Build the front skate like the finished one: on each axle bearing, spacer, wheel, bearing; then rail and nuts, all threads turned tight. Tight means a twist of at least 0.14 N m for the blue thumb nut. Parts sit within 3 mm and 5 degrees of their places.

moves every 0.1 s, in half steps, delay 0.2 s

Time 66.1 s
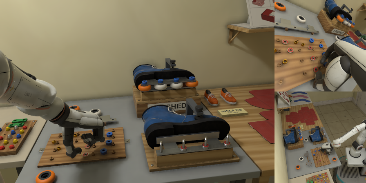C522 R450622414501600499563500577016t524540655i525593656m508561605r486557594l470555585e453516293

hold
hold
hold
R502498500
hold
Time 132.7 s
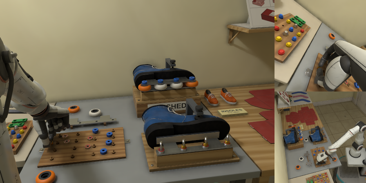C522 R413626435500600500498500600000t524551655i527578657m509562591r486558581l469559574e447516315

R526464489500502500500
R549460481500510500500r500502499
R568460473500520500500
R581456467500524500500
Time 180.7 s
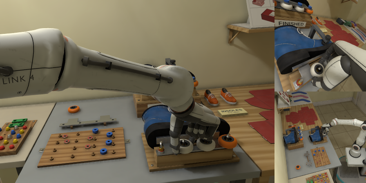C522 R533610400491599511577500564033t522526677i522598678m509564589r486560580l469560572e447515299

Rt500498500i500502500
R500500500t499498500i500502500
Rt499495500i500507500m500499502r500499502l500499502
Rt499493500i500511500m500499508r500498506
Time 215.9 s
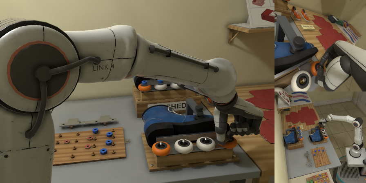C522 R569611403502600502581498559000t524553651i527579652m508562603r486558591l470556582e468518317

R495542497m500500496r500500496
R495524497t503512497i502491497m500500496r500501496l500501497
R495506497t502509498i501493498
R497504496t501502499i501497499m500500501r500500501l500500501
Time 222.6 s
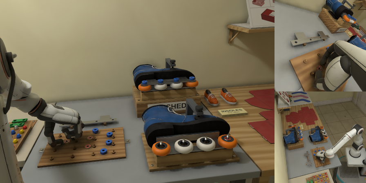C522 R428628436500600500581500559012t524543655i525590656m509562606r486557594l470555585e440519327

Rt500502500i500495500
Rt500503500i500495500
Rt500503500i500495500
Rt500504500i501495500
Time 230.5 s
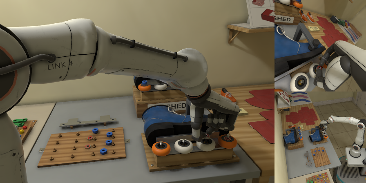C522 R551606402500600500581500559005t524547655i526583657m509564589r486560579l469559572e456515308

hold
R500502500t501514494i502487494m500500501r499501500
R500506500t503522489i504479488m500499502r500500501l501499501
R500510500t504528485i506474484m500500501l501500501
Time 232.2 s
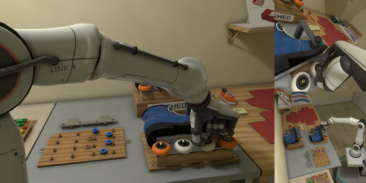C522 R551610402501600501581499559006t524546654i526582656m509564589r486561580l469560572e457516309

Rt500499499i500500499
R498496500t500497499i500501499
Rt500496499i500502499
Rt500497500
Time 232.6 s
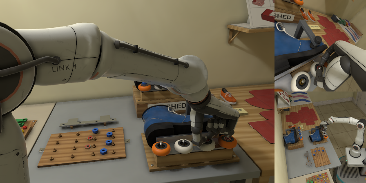C522 R551610402500600500581500559005t524547655i526583657m509564589r486561580l469560572e457516309

Rt500501500i500503500m500499503r500499502l500499502
Ri499503500m500499508r500497505l501497504
R500498498m500499508r500495507l501497508
R499490496m500500509r500498508l501499504
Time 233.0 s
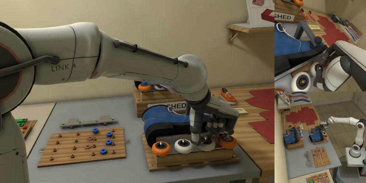C522 R551609402500600500581500559009t524544654i526585656m509564590r486561580l468560573e457516309

R497484494m499499508r500499506l500500502
R497488496m499499507r500501505l500500502
Rm500500503r500500503
Rm500501502r500500503l501500502
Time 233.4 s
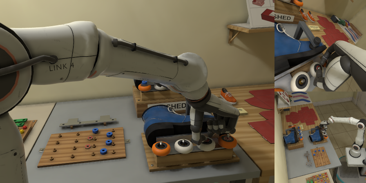C522 R550607401500600500581500559008t524546654i525587656m509562601r486557589l469557579e456515308

Rt500505500i501496500l501499504
hold
Ri500496500m500500501
Rt500500499i500498499
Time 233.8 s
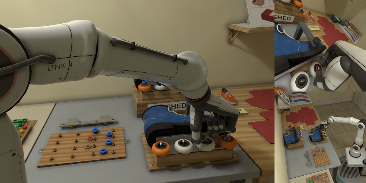C522 R550607401500600500581500559005t524548654i525586656m509562605r486557593l470556583e456515308

Rt501507496i501491496m500500497r500500497l501500498
Rt500501500i500498500m500500501r500500501l501500500
Rt501505498i501494498m500500499r500500499l500500499
Rt499498502i499503502m500500502r500500502l500500502
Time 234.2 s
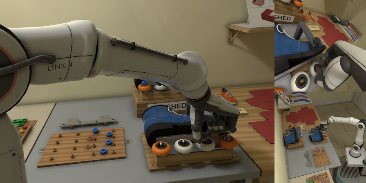C522 R550607401500600500581500559000t525553652i526580654m509562603r486557592l470556583e456515308

R500500498t499498502l500500501
R500504498i499503502
R500510498
R500512500
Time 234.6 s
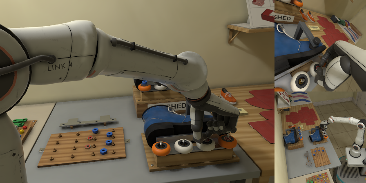C522 R550607401500600500581500559000t524552654i526581656m509562605r486557594l470556585e456515308

R500514500
R498520500
R498528498
R498534498
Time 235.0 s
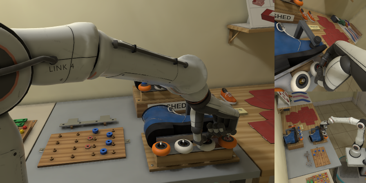C522 R551609401500600500581499559000t524552654i526581655m509562605r486557594l470556585e456515308

R498542498i499502502
R498548498t501502501i500500502m500500499r500500498l500500499
R497546496t502505500i500497501m500500495r500500496l501500496
R495546497t502509498i501494499r500500496
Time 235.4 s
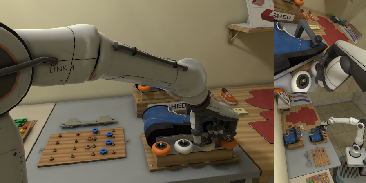C522 R551611402501600501581498559000t523552652i526579653m509562605r486557594l470556585e457515309

Rt503514496i502490497m500500495r500500496l501501496
Rt503513497m500500496r500500496l501501496
Rm500500496r500500496
Rm500500496r500501496l500501497
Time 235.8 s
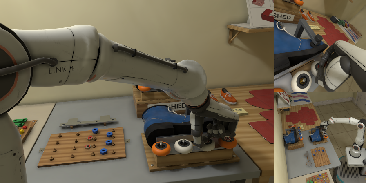C522 R551611401501600502581498559000t524554650i527578652m509562599r486557589l470556580e457515309

R496532499m500500496r500501496l500501497
R496512499m500500496r499501496l500501497
R498504498t501506499i500495499m500500499r500500499l500500499
R498504500t500499499i500499499m500500503r500499502l500499502
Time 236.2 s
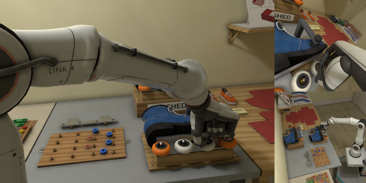C522 R551611401501600501581499559000t524554651i528578653m509562594r486558584l470558576e457516309

Rt500498498i500500498m500500503
Rt500497499i500502499r500500502
Rt500497500i500502500
Rt500497500i500503500
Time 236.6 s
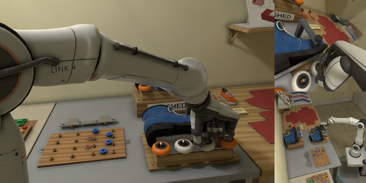C522 R551611401500600500581500559000t523553651i527579652m509562596r486557585l469557577e457516309

Rt500497500
Rt501497500i500502500
Ri500502501
hold
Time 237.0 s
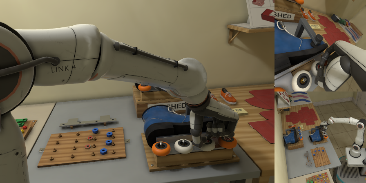C522 R550611401500600500581500559001t524550650i527581651m509562596r486557586l469557577e457516309

R500494498
R500484498
R500472500t500500501i500501501m500500502r500500501l501500501
R500464500t500499502i499503502m500500505r500500503l500500502
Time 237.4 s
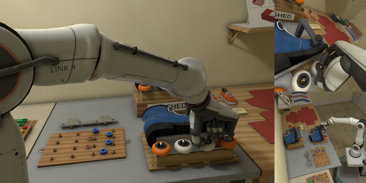C522 R550610401500600500581500559003t524548650i527583652m509562596r486557586l469557577e457516309

R490450502t500493503i498508503m500500507
R476438504500498500500t500492503i497509503m500500506r499500503l500499502
R453434511500494500500m499500504r499500503l500500502
R430438517500492500500r500500503l500500502
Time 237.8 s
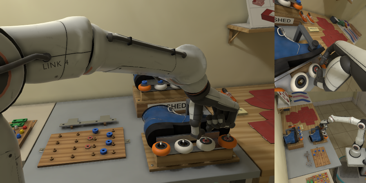C522 R549601402500600500581500559009t524545653i526588655m509562602r487557588l469557579e455515307

R411452522500490500500m500500502r500500503l501500502
R399474526498490502500i500501500r500500503l501500502
R393492527498490502500l501500502
R391500528500490502500l500500502
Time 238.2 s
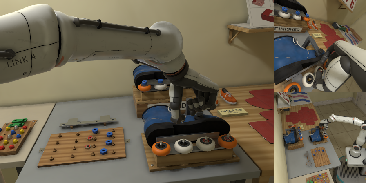C522 R533590406501600500577499564016t524540654i524593656m509562605r486557592l469556582e448515300

R391506526500488502500l500499502
R393514527500488502500
R397526527499490504500
R399540524499490504500
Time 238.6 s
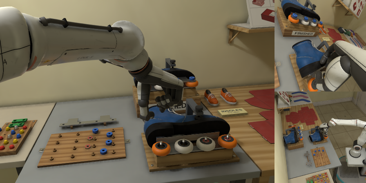C522 R510590411502600500572499569016t524540654i524594656m509562605r486557594l469556584e445516292

R401550524501488504500
R405554523501488504500
R405554523501490504500
R405554523500490502500
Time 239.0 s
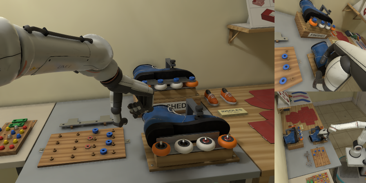C522 R489598417501600500567499575016t524540654i524594656m509562606r486557594l469555585e447516290

R405554523500490502500
R405556523501490504500
R409554523501490504500
R418548519500490502500
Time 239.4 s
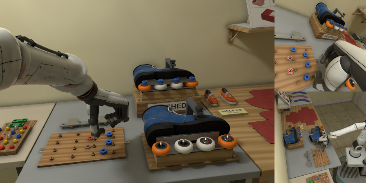C522 R469610422502600500561499579016t524540654i524594656m509562606r486557594l469555585e450516293

R434544516500492502500
R453542511
R474532505501498504500
R490514502
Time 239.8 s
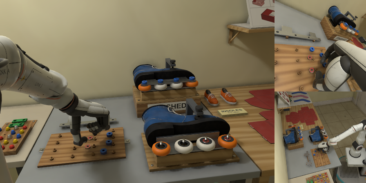C522 R452620426502600500556499583016t524540654i524594656m509562606r486557594l469555585e451515301

hold
R502498498
hold
hold
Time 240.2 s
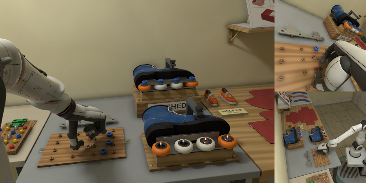C522 R450623427500600500556500583016t524540654i524594656m509562606r486557594l469555585e451515304

hold
R504500499
hold
hold
hold
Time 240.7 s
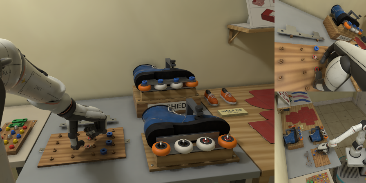C522 R450623427500600500556500583016t524540654i524594656m509562606r486557594l469555585e451515304

R500512500
R500524500
R502526500
R502516500
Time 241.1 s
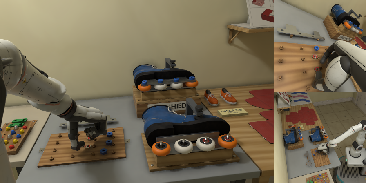C522 R450625427500600500556500583016t524540654i524594656m509562606r486557594l469555585e450515305

hold
hold
hold
Rt500505500i500495500
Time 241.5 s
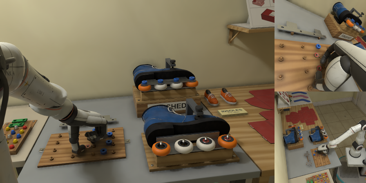C522 R450628427500600500556500583016t524540654i524594656m509562606r486557594l469555585e450515306

hold
hold
Ri500495500
Rt500501500i501495500
Rt500501500
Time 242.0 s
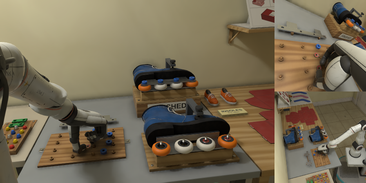C522 R450628427500600500556500583010t524545654i525589656m509562605r486557594l469555585e450515306

Rt500503500i501495500
Rt500503500i500495500
Rt500504500i500495500
Rt500501499i500499499
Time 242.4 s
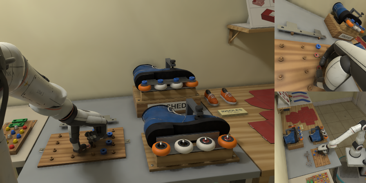C522 R450628427500600500556500583006t524546654i526584656m509562606r486557594l469555585e450515306

Rt501505498i501495497m500500497r500501497l501501498
Rt501508496i502492495m500499495r500500496l501501496
Rt501510496i502490495r500500496
Rt501511496i502489495m500500495r500500496l501501496
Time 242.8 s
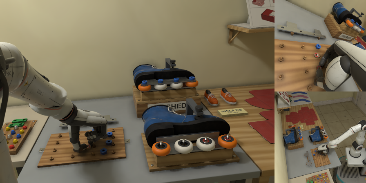C522 R450628427500600500556500583004t524547655i526583657m509562604r486557592l470556583e450515306

Rm500500495r500500496l501501497
Rr500501496l501501497
Rm500500496r500501496l500501497
Rt502511495m500500496r500501496l500501497
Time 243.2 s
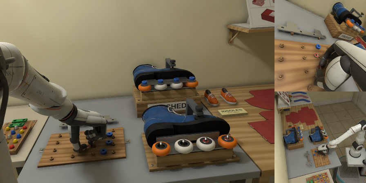C522 R450628427500600500556500583003t524547655i526583657m509561597r486557587l470557579e450515306

R502496500
R502492500m500501496r499501496l500501497
R500486498
R506476497
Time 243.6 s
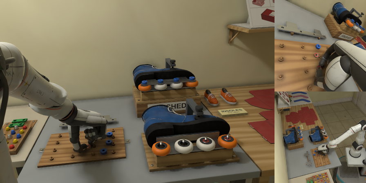C522 R450627427500600500556500583003t524547655i526582657m509561593r486558583l470558575e450515306

R519464493m500502498r500502498l500500499
R538454487500504500500
R557448479500508500500
R575444474500510500500
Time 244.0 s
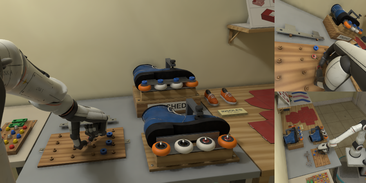C522 R452623426500600500556500583004t524547655i526582657m509563590r486559580l469559573e451515303

R584442471500512500500
R586440470498512498500
R586440470498512498500
R588440470500512498500
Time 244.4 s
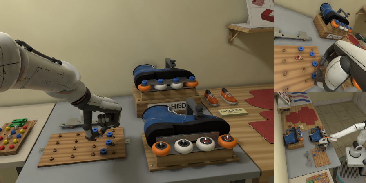C522 R467611421500600501561500579005t524547655i526582657m509564589r486560579l469559573e451516293

R588442470500512498500
R592448469500512498500
R594460467498514498500
R599474466498514498500
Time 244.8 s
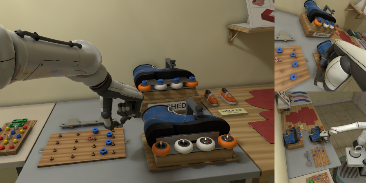C522 R485598415499600501568500573005t524547655i526582657m509564589r486560579l469559573e448517287

R601488465499512496500
R603500465499512496500
R599508466500512498500
R590518469500512498500
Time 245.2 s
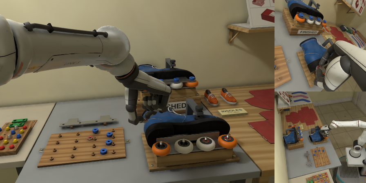C522 R506592408499600500574501567005t524547655i526582657m509564589r486560579l469559573e444517288

R575530474499510496500
R556538482499508496500
R539536489
R523526494500502498500
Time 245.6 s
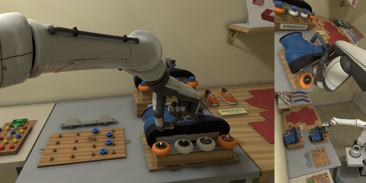C522 R525596401499600500579501561005t524547655i526582657m509564589r486560579l469559573e444516293

hold
hold
R500500500
hold
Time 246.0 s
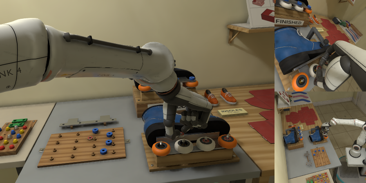C522 R531601400499600500581500559005t524547655i526582657m509564589r486560579l469559573e445516296

hold
hold
R498500500
hold
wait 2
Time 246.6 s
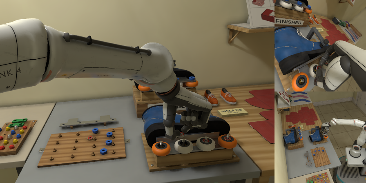C522 R531601400500600500581500559005t524547655i526582657m509564589r486560579l469559573e446516296

R506506497
R512512498
R512514498
R508508499
R506506499
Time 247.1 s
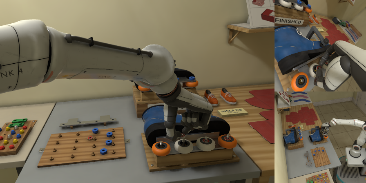C522 R532603400500600500581500559005t524547655i526582657m509564589r486560579l469559573e446515297

R504506499
R502506500
hold
hold
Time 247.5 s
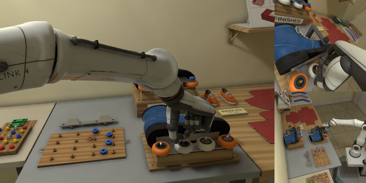C522 R533605400500600500581500559005t524547655i526582657m509564589r486560579l469559573e447515298

hold
R500500500
R500502500
R498504500
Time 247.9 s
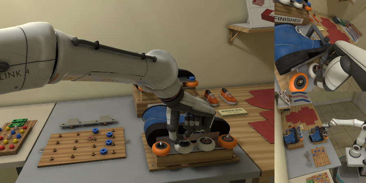C522 R533605400500600500581500559005t524547655i526582657m509564589r486560579l469559573e447515298

hold
hold
hold
R500502500t502518491i503483490m500500501r500501501l501500501
R500506500t504527486i505475485
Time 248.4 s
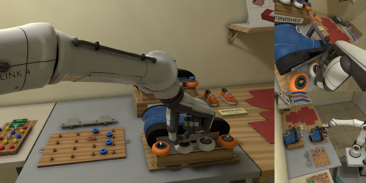C522 R533606400500600500581500559005t524547655i526582657m509564589r486560579l469559573e447515298

R500510500t504528484i506474483l501500500
R500510498t505529484i506473483r499500499
R500512498m500500499l500500499
R500518498
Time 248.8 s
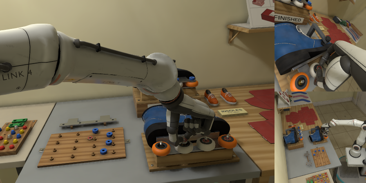C522 R533607400500600500581500559005t524547655i525582657m509564590r486561580l469559573e447515299

R500526498r500501499
R498532498
R500540498
R500542498
